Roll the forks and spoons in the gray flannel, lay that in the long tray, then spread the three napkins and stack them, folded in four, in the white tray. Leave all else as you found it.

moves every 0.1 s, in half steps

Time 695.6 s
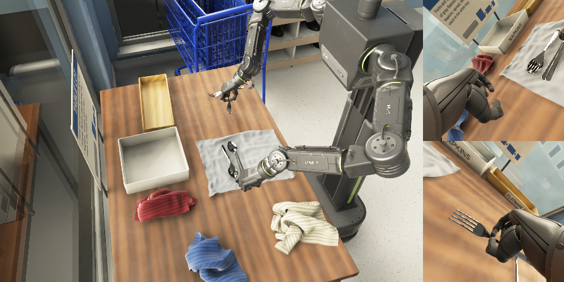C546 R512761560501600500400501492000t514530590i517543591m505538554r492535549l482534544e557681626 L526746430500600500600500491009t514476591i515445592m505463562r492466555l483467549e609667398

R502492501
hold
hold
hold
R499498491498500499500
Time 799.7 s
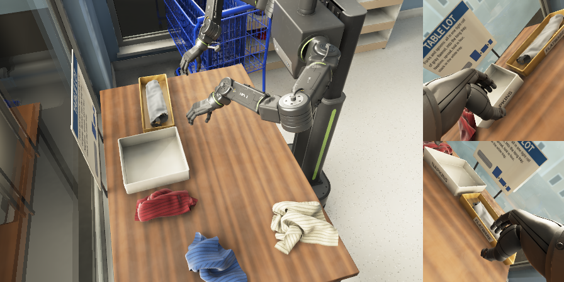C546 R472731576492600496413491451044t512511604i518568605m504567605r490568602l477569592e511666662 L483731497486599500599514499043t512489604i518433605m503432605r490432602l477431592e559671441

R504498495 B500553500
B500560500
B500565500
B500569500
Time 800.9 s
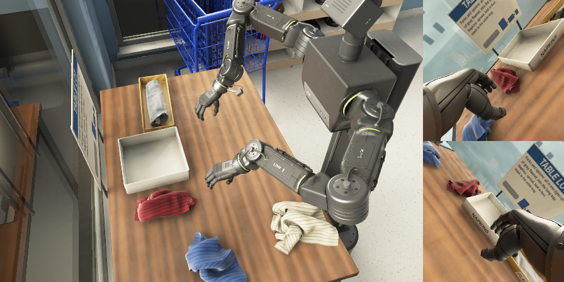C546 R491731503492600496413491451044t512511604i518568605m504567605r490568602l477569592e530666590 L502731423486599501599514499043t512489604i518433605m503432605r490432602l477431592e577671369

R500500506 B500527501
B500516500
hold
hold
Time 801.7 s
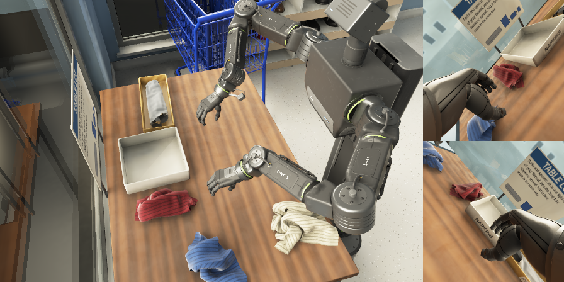C546 R492731498492600496413491451044t512511604i518568605m504567605r490568602l477569592e532666582 L503731418486599500599514499043t512489604i518433605m503432605r490432602l477431592e579671361

R501506485500498500500 L487506502m500500501r500504500l500504500
R500514475499494502500 L468512506499498502500t501489499i500505500m500502500
R498520461499492502500 L453520510t500498500i500502500m500502500r500502500l500501500
R497528446497490503500 L437526511501498504500t500493499i500503500m500503499l500501500
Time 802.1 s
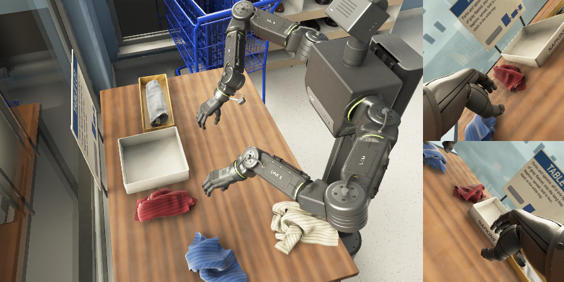C546 R492734494492600496415491449042t512512604i518567605m504567605r490567602l477568592e529667579 L497733420485599500599515500035t513483604i518436605m504434605r490436603l477434592e575672363

R496532436497490503500 L428530514501498504500t501484497i500508499m500506499
R497534432497488503500 L422532512500496506500t500502500i500500501m500502500e442520542
R498536430499488504500 L419532515500496506500
R497536432497488503500e464522436 L418532513499496508500t499511502i500496501
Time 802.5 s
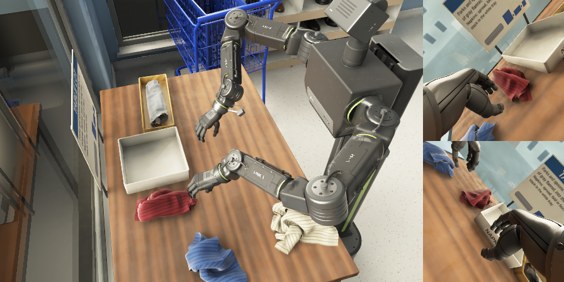C546 R491740482491599494418489443042t512512604i518567605m504567605r490567602l477568592e522670570 L484739422483599500599517502032t513482604i518437606m504437605r490435603l477435592e566675370

R499536432497488503500e467522434 L420532514500496506500
R498532436497488503500 L426530513500496506500
R500528443499490504500 L435526512
R499520458497492501500 L451520509
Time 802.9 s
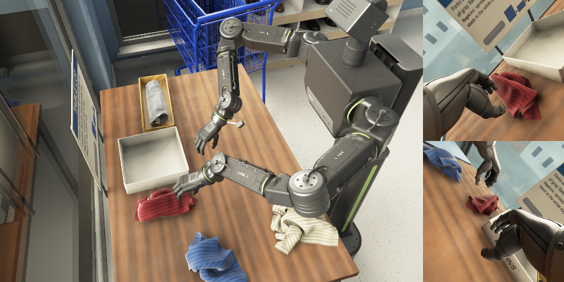C546 R490745472490599492422487438042t512512604i518567605m504567605r490567602l477568592e517674560 L471744424481598500598519503036t512485605i518437606m504437605r490435603l477435592e558679378

R501514471497494501500 L466512506499498504500
R501508485 L484506503
hold
L500500500
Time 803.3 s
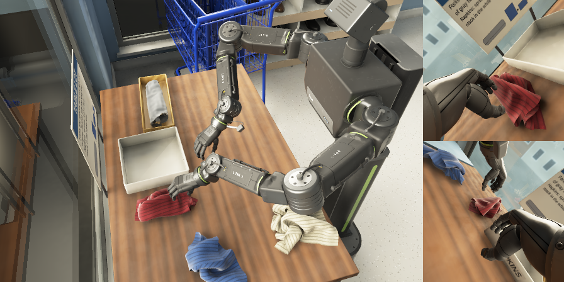C546 R490747469489599491424486437042t512512604i518567605m504567605r490567602l477568592e516676557 L468746424480598499598520504036t512485605i518437606m504437605r490435603l477435592e556681381

R502498501
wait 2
L502498501
L502498501499500502500t500502500i500498500m500498501r500499500l500498500
L506502500500498506500t500505500i500495500m500495501r500495500l500495500
L511506499499498515500m500495500
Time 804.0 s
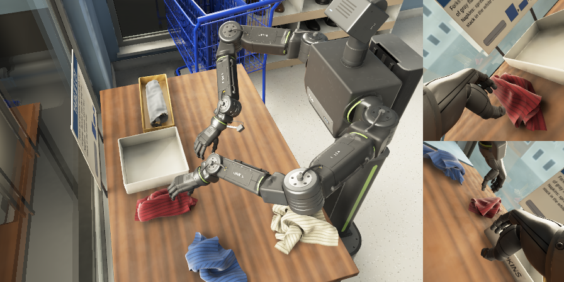C546 R490747469489599491424486437042t512512604i518567605m504567605r490567602l477568592e516676557 L468746424478597499597522504041t512488605i518433606m503434606r490433603l477431592e556682381

L516514497498496525500
L520518496497496535500e527550483
L525522496497496541500l500499500
L527522496496496543500
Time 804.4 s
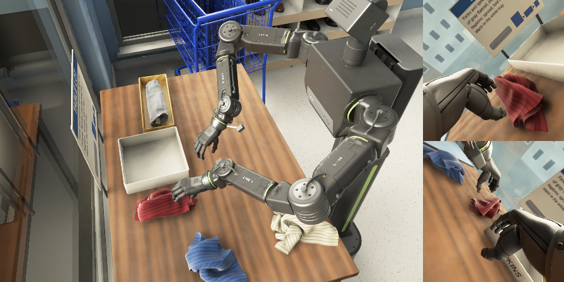C546 R490747469489599491424486437042t512512604i518567605m504567605r490567602l477568592e516676557 L470749424460592497591540506046t512490605i518432606m503431605r490431603l477429592e560689378

L527524496498494546500
L526524498498494546500
L526526498496494545500
L524526497497496541500e524562510
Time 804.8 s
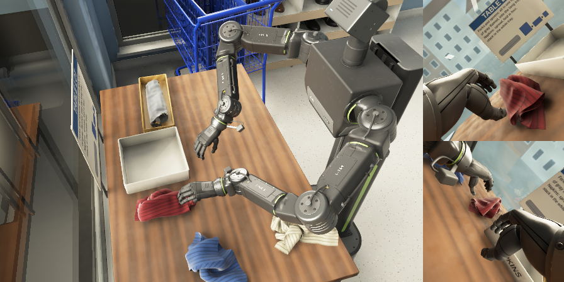C546 R490747469489599491424486437042t512512604i518567605m504567605r490567602l477568592e516676557 L474752423439579493578562508046t512490605i518432606m503431605r490431603l477429592e566701377

L515528499498498531500e515546513
L509530499499498521500e506534515
L501530498
L496528499
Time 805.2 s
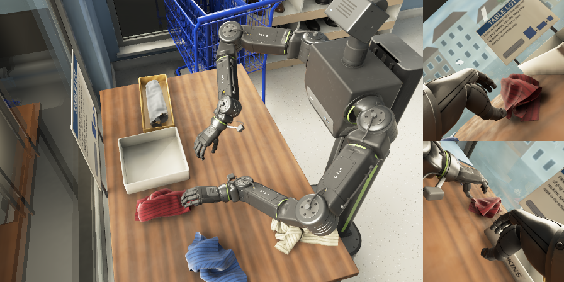C546 R490747469489599491424486437042t512512604i518567605m504567605r490567602l477568592e516676557 L475757422430571492571570509046t512490605i518432606m503431605r490431603l477429592e568707378

L492520499499500502500
L488512498
L483506494
L481502494
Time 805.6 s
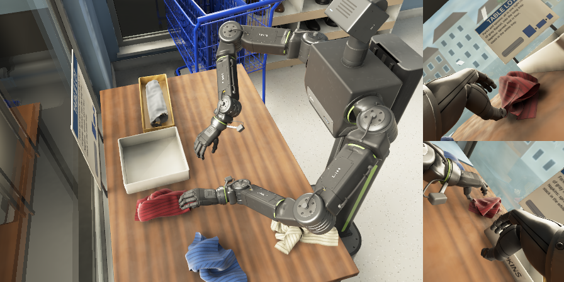C546 R490747469489599491424486437042t512512604i518567605m504567605r490567602l477568592e516676557 L472760422430571492570571508046t512490605i518432606m503431605r490431603l477429592e567709380

L478500495
L480498498
L480498496
L480496498
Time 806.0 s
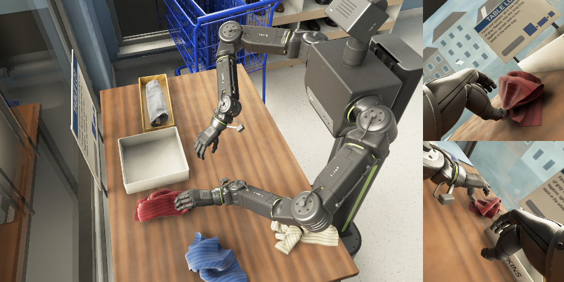C546 R490747469489599491424486437042t512512604i518567605m504567605r490567602l477568592e516676557 L468760421430571492570571508046t512490605i518432606m503431605r490431603l477429592e566709382

L482496503
L486492510
L489490513
L492488518
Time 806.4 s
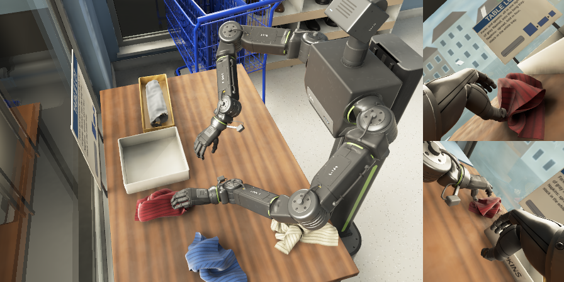C546 R490747469489599491424486437042t512512604i518567605m504567605r490567602l477568592e516676557 L465759422430571492570571508046t512490605i518432606m503431605r490431603l477429592e564709384

L492490518e485494514
L493490521
L493492521
L495492522
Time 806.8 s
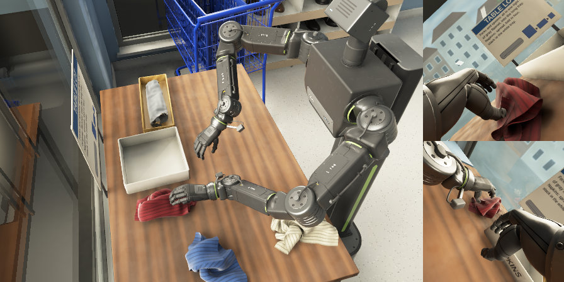C546 R490747469489599491424486437042t512512604i518567605m504567605r490567602l477568592e516676557 L464758426430571492570571508046t512490605i518432606m503431605r490431603l477429592e562709386

L496494518
L498494514
hold
hold
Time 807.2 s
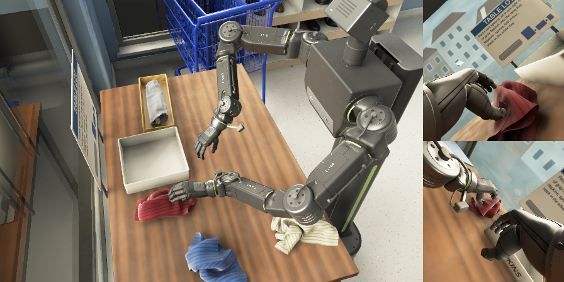C546 R490747469489599491424486437042t512512604i518567605m504567605r490567602l477568592e516676557 L463757428430571492570571508046t512490605i518432606m503431605r490431603l477429592e561709388

hold
L503500499499500496500t500497500i500503500m500503500r500503500l500503500
L503500497501500490500t500495500i500505500m500505500r500505500l500505500
L502502494502500482500m500505500
L501502490504500476500t500495500i500506500m500505500r500505500l500505500
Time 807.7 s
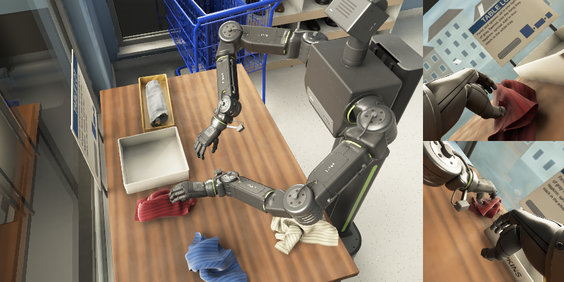C546 R490747469489599491424486437042t512512604i518567605m504567605r490567602l477568592e516676557 L463757428433574492573567509038t512486605i518436606m503436605r490435603l477433592e561708387

L500504487503500472500t500495500i500506500m500505500r500506500l500505500
L502504488503500472500i500506500m500505500r500506500l500505500
L503504492504500476500t500495500i500507500m500505500r500506500l500505500e487470496
L502502494502500480500t500495500i500507500m500505500r500506500l500505500
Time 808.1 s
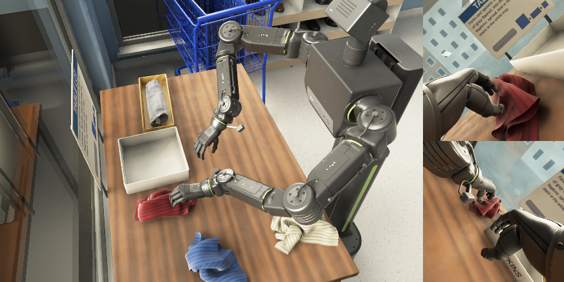C546 R490747469489599491424486437042t512512604i518567605m504567605r490567602l477568592e516676557 L463759426445584494583555510026t513481605i518443606m504442605r490442603l477439592e559704385

Lt500495500i500507500m500505500r500506500l500505500
Lt500495500i500507500m500505500r500506500l500505500
Lt500495500i500507500m500505500r500506500l500505500
Lt500494500i500507500m500505500r500506500l500505500
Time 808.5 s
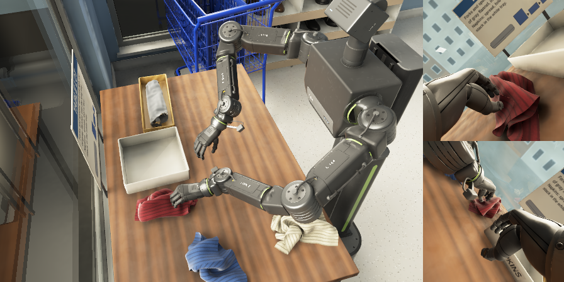C546 R490747469489599491424486437042t512512604i518567605m504567605r490567602l477568592e516676557 L464759425450586494586550510013t513475605i518452606m504448605r490449603l477446592e558701385

Lt500494500i500507499m500505500r500506499l500505500
Lt500494500i500508498m500505500r500506499l500506500
Lt500494500i500506498m500505500r500506500l500506500
Lt500494500m500505500l501506500
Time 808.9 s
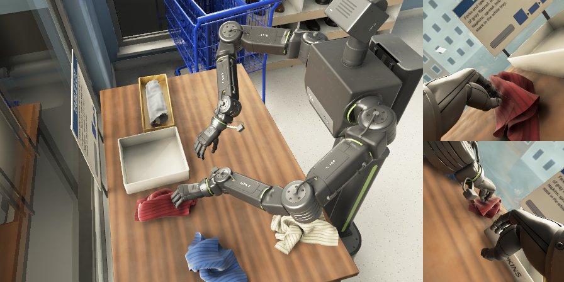C546 R490747469489599491424486437042t512512604i518567605m504567605r490567602l477568592e516676557 L464759425450586494586550510000t513469605i518460605m504454606r490456602l476453592e558701385

Lt500493500m500505500r500505500l501506500
Lt500492499m500506499r500504500l501506500
L503498499t500492499i499501500m500504500
L503494499501500498500t501487496i499504499m500502499
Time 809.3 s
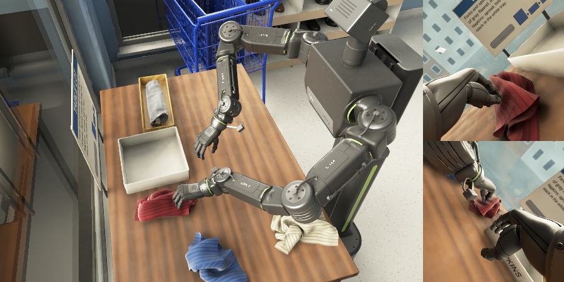C546 R490747469489599491424486437042t512512604i518567605m504567605r490567602l477568592e516676557 L464759425450586494586550510000t512466606i518458605m503459606r490461603l477459592e558701385

L503488497501502496500t503475490i498512495m500506497
L506480496502502494500t501499499i500501500m500499499r500496500l500496500
L508476494501502492500
L509470492501502492500i499501500
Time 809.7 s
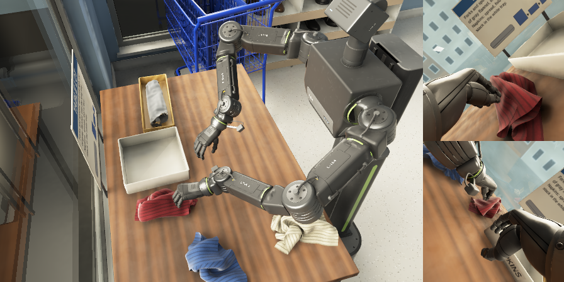C546 R490747469489599491424486437042t512512604i518567605m504567605r490567602l477568592e516676557 L464757425452588495587548510000t512464605i519457606m503458605r490459602l477458592e558699384

L506468494501502492500t501491497i499506498m501502499r500499500
L506468494501502492500t502485494i498508497m500504498
L506468494501502492500t502487495i499507497
L507470492501502492500t502489496i499506498m500503499
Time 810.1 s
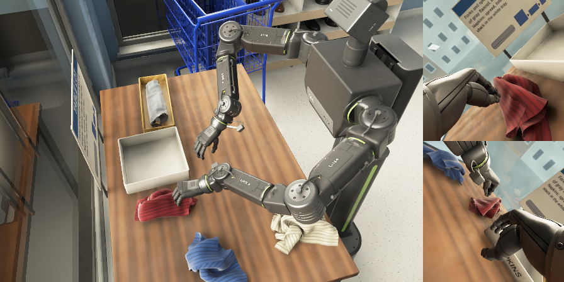C546 R490747469489599491424486437042t512512604i518567605m504567605r490567602l477568592e516676557 L465752423457590496590544509000t511462604i518457606m503458605r490458602l477456592e559694381

L509470492501502492500t503487495i499508497m501504499
L508470494501502492500t503485493i499510496m501504498
L506472494501502492500t502492497i499506498m500502499e496468494
L504478495t502493497i499505498
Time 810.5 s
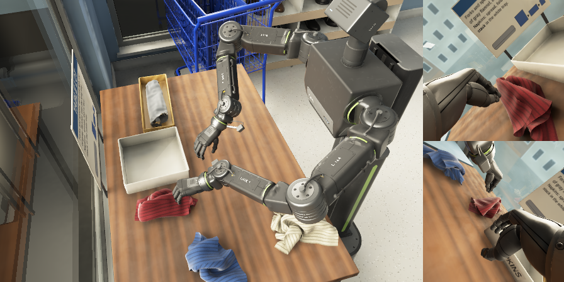C546 R490747469489599491424486437042t512512604i518567605m504567605r490567602l477568592e516676557 L466747422461592497592539508000t511461604i518458606m503458606r490458602l477456592e559690379

L503486497501502496500t502490496i499506497m500503498
Lt502490496
Lt503488495i499506497m501503498
Lt503493498i499503499m501502499
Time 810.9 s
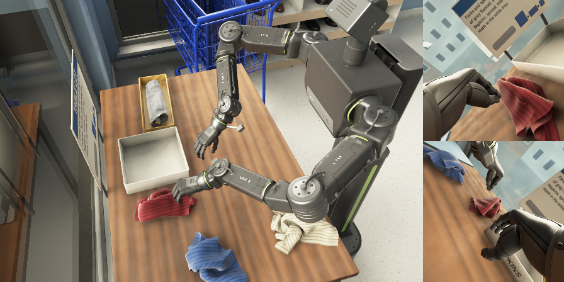C546 R490747469489599491424486437042t512512604i518567605m504567605r490567602l477568592e516676557 L466746422462593497592538507000t511463604i518460605m503458605r490458602l477456592e559687378

Lt503490497i499504499m501503499
Lt504483493i499508497m500505498
Lt503487495i499507497m500504498
Lt502491497i499506498m500503499
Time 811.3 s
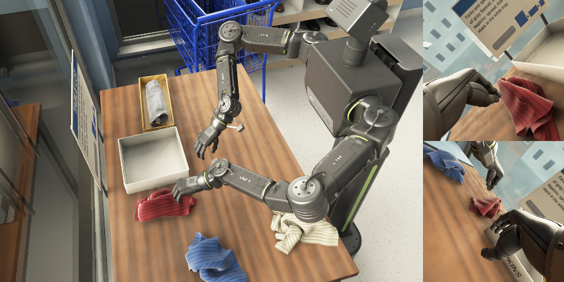C546 R490747469489599491424486437042t512512604i518567605m504567605r490567602l477568592e516676557 L466746422462593498592538507000t511461604i517458605m503458605r490458602l477456592e559687378

Lt503496499i500503499m501502499
hold
Lt503496499
Lt502494498
Lt502493498
Li499504499
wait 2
Lt503490496i499507497m500503498
Lt503488495m500504498
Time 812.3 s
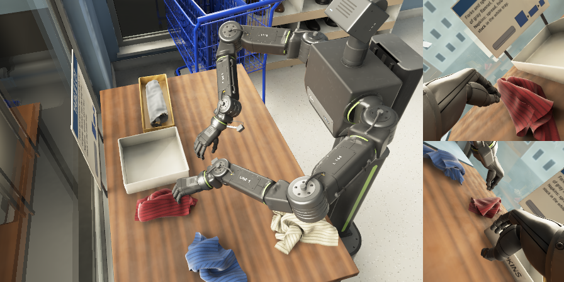C546 R490747469489599491424486437042t512512604i518567605m504567605r490567602l477568592e516676557 L466746422462593498592538507000t511462604i518458606m503458605r490458602l477456592e559687378

Lt503486494i499509497
Lt504483492i499511495m501506497
Lt504484493i499511496
Lt504486494i499510496m501505497
Lt504485493i499510496m500506497
Lt503494497i499505498m500503498
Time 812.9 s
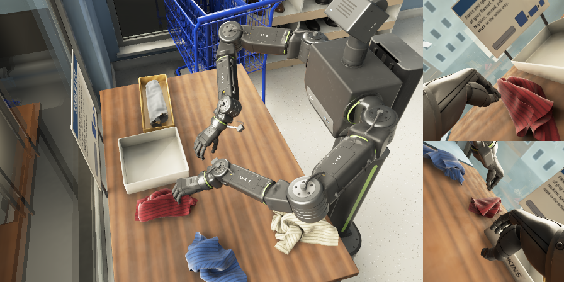C546 R490747469489599491424486437042t512512604i518567605m504567605r490567602l477568592e516676557 L466746422462593498592538507000t511460603i518459605m503457606r490458602l477456592e559687378

Lt502497499i499502499m500503499
Lt502500500i499500500m500502499
Lt504484493i499508496m501505497
Lt504487495i499506497m501504497
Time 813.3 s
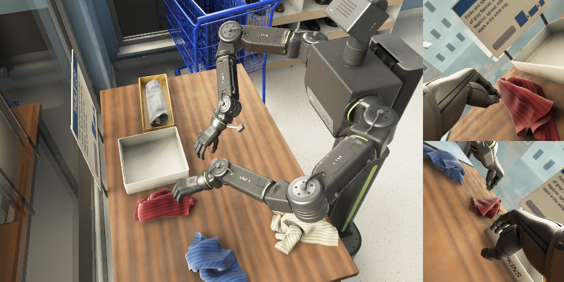C546 R490747469489599491424486437042t512512604i518567605m504567605r490567602l477568592e516676557 L466746422462593498592538507000t510462604i518459605m503458606r490458602l477456592e559687378

Lt504483493i499509496m501505497
Lt506474485i498515492m501509495
Lt506474485i499516492
L502500501t505479488i498513494m500508496r500498500l499499500
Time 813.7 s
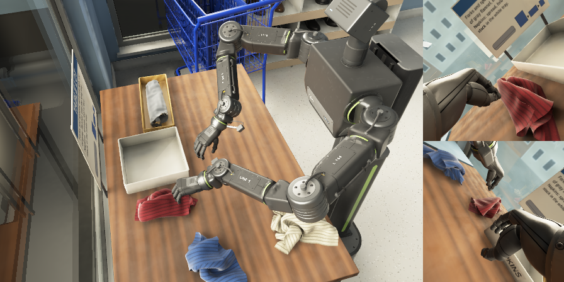C546 R490747469489599491424486437042t512512604i518567605m504567605r490567602l477568592e516676557 L466746422462593498592538507000t511458602i518460604m505456606r490458602l477456592e559687378

L503504503t503497497i500498499m499499498r499492500l499494501
L503510505499498502500t502520502i501480502m499485500r500482501l499481501
L504518508t502527503i501474502m499481501r500481500l500481500
L505526510499496504500t502528503i499480501m499486500
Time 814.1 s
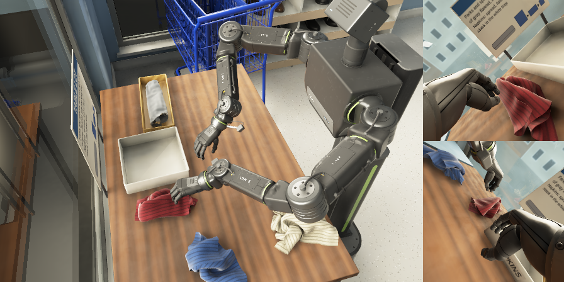C546 R490747469489599491424486437042t512512604i518567605m504567605r490567602l477568592e516676557 L466747422462592497592538508014t513471604i519445606m504444606r489442603l476441593e559689379

L506530513i499490499m499491499r500491499l502493499
L506534513499496504500l501495499
L504532512
L503532511
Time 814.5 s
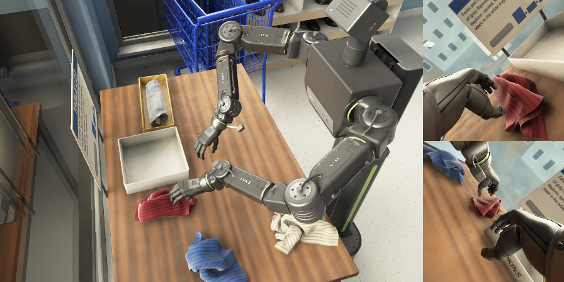C546 R490747469489599491424486437042t512512604i518567605m504567605r490567602l477568592e516676557 L467753424461592496591540509039t513487604i518435605m503435605r489434602l477433592e558693381

L499528508501498503500
L499526504e493516515
L496524501
L494522500
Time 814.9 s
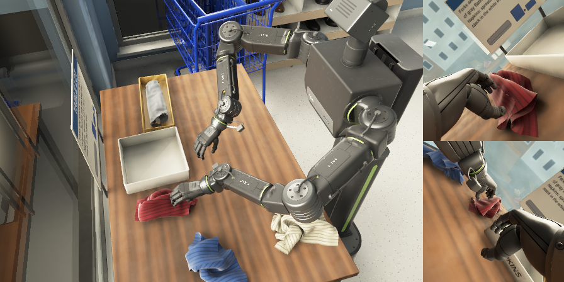C546 R490747469489599491424486437042t512512604i518567605m504567605r490567602l477568592e516676557 L466758425460591496591540510039t513487604i518435605m503435605r489434602l477432592e558696383

L494520500
L494516500
L496512501
L498508499
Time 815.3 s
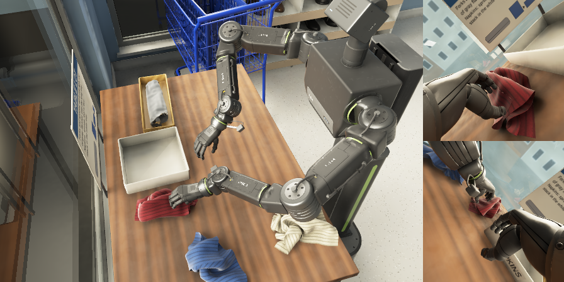C546 R490747469489599491424486437042t512512604i518567605m504567605r490567602l477568592e516676557 L465761425460591496591540510039t513487604i518435605m503435605r489434602l477432592e557698385

hold
hold
hold
L502498501t500497500i500502500m500502500r500502500l500502500
Lt500494500i500505500m500505500r500505500l500505500
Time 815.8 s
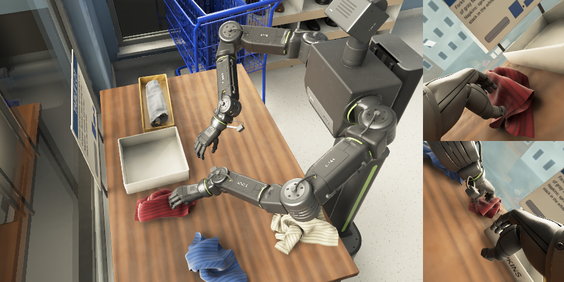C546 R490747469489599491424486437042t512512604i518567605m504567605r490567602l477568592e516676557 L465762425460591496591540510037t513486604i518435605m503436605r489434602l477433592e557699385

Ll500505500
Lt500495500i500505500m500505500r500505500l500505500
Lt500496500i500505500m500505500r500505500l500505500
Lt500496500i500505500m500505500r500505500l500505500
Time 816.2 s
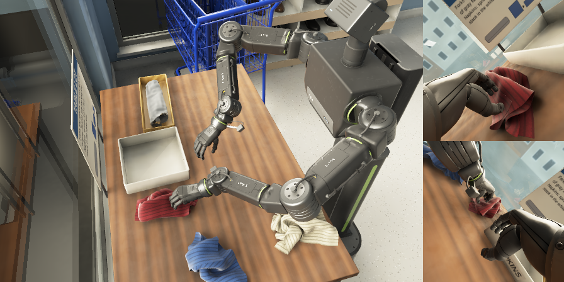C546 R490747469489599491424486437042t512512604i518567605m504567605r490567602l477568592e516676557 L465762425460591496591540510024t513480605i518442605m503442605r489441602l477440592e557699385

Lt499496500i500505500m500505500r500505500l500505500
Lt499496500i500505500m500505500r500505500l500505500
Lt500496500i500505500m500505500r500505500l500505500
Lt500496500i500505500m500505500r500505500l500505500
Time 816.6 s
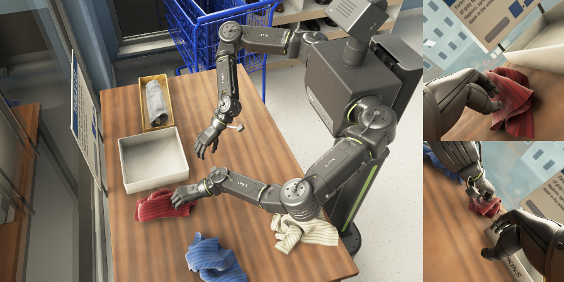C546 R490747469489599491424486437042t512512604i518567605m504567605r490567602l477568592e516676557 L465762425460591496591540510014t513475605i518448605m503448605r489447602l477446592e557699385

Lt500495500i500505500m500505500r500505500l500505500
Lt500495500i500505500m500504500r500505500l500504500
Lt500495500
Lt501489497i499506498m500503499r500507500l500507500
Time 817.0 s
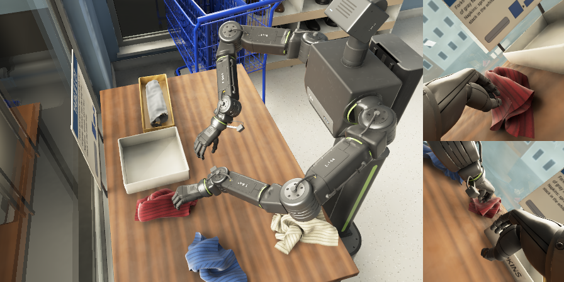C546 R490747469489599491424486437042t512512604i518567605m504567605r490567602l477568592e516676557 L465762425460591496591540510003t513469605i518454605m503453605r489453602l477451592e557699385

Lt500499500i499500500m500501500r500501500l500504500
L502498501499500502500t500506500i500493500m500494500r500494500l500494500
L504494501499498504500t500514501i500487501m500488501r501489500l500486500
L506490502497496508500t500517500i500483500m500487500r501487500l500485500
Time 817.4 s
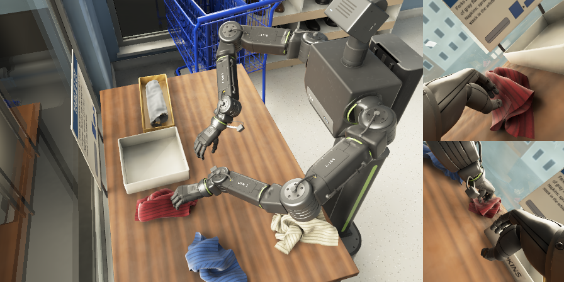C546 R490747469489599491424486437042t512512604i518567605m504567605r490567602l477568592e516676557 L465761425459591495590542511016t513475604i518446605m503446605r490447602l476445592e557699385

L510484501498496512500t500518500i500483500m500484500r500486500l500485500
L511480504497494516500m500488500l500489500
L514476502498494518500r500490500l501492500
L516478508497492522500r500494500l501495500
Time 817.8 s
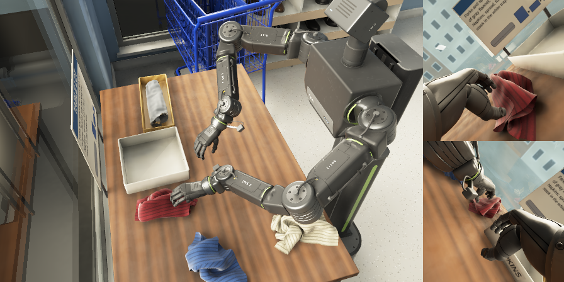C546 R490747469489599491424486437042t512512604i518567605m504567605r490567602l477568592e516676557 L466758426451587493586549513045t513489604i518432605m503432605r490433602l477431592e559701384

L520482509496490526500
L525488514494488532500e507528511
L527494520491488535500
L529496522490488537500
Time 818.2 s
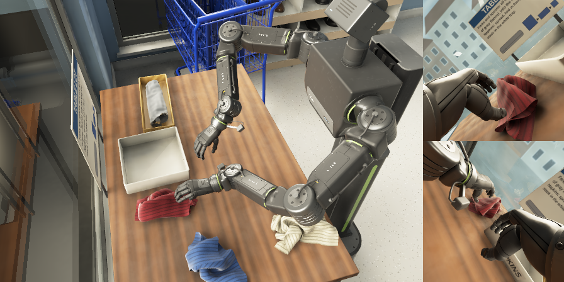C546 R490747469489599491424486437042t512512604i518567605m504567605r490567602l477568592e516676557 L470756428438577486575564516046t513490604i518432605m503432605r490431602l477429592e560705385

L530498525492488537500
L529498522493488534500e511550529
L522500518495490528500e513546525
L515500511496494518500e513536519
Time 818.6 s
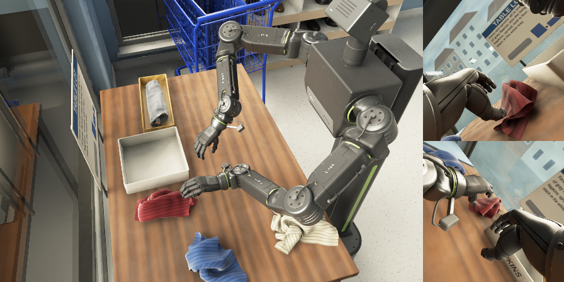C546 R490747469489599491424486437042t512512604i518567605m504567605r490567602l477568592e516676557 L473755431426564479561577518046t513490604i518432605m503432605r490431602l477429592e562712389

hold
L506500502499498504500
hold
hold
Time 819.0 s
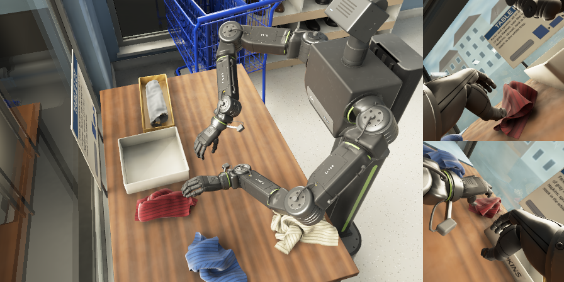C546 R490747469489599491424486437042t512512604i518567605m504567605r490567602l477568592e516676557 L474755431425562478559579518046t513490604i518432605m503432605r490431602l477429592e563715390

hold
L496500499
L493504496e502510507
L485508493e503514511
L482514492e504518514
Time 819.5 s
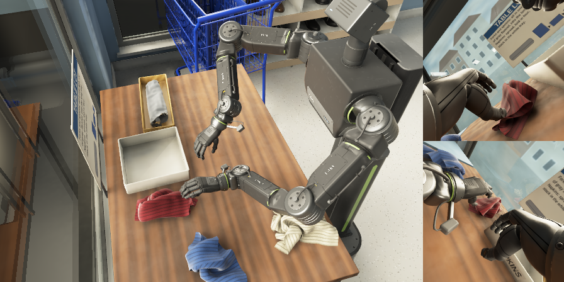C546 R490747469489599491424486437042t512512604i518567605m504567605r490567602l477568592e516676557 L472756430425562478559579518046t513490604i518432605m503432605r490431602l477429592e563716391

L480514491
L482518492
L485516493
L491516497
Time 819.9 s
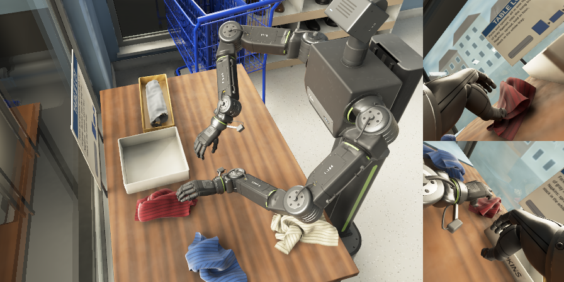C546 R490747469489599491424486437042t512512604i518567605m504567605r490567602l477568592e516676557 L469759429425562478559579518046t513490604i518432605m503432605r490431602l477429592e563718393

L492510497
L491508497
L487502496
L484500492
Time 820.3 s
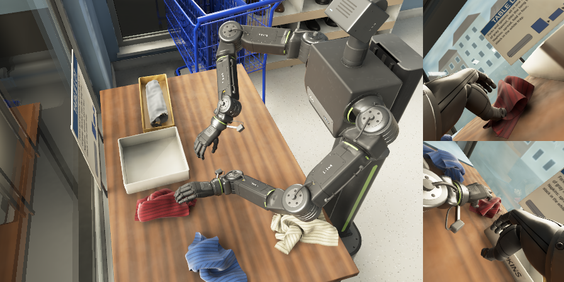C546 R490747469489599491424486437042t512512604i518567605m504567605r490567602l477568592e516676557 L467761429425562478559579518046t513490604i518432605m503432605r490431602l477429592e563718395

L484498492
L484498492
L485496495
L485494493
